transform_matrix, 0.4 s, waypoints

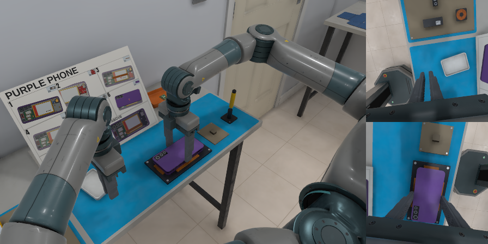R 528 113 888, 0 0 -100, -100 2 0, 79. L 513 373 939, 0 0 -100, 100 -2 0, 13. Base. Camera 83 537 1545, 53 -53 -66, -70 -71 0
right matrix: -0.017 -1.000 0.001 0.528 -1.000 0.017 -0.001 0.113 0.001 -0.001 -1.000 0.888; gripper: 0.079
left matrix: 0.023 1.000 0.001 0.513 1.000 -0.023 0.000 0.373 0.000 0.001 -1.000 0.939; gripper: 0.013
base: 0.000 0.000 0.000

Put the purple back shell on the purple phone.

right matrix: -0.017 -1.000 0.000 0.528 -1.000 0.017 -0.001 0.113 0.001 0.000 -1.000 0.878; gripper: 0.069
